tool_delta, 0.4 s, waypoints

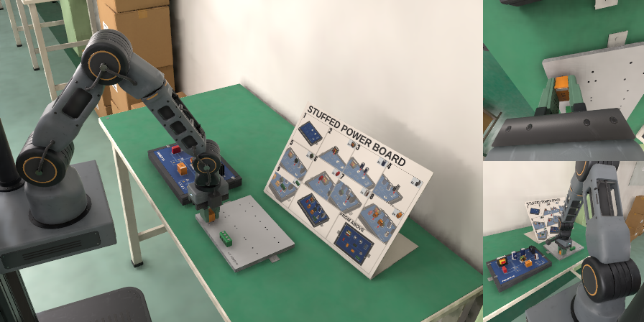R -77 865 970, 1 100 0, 86 -1 50, 19. Base. Camera 1703, 1 58 82, 100 -1 0

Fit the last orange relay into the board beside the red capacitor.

R537504448500500476481 B500500499
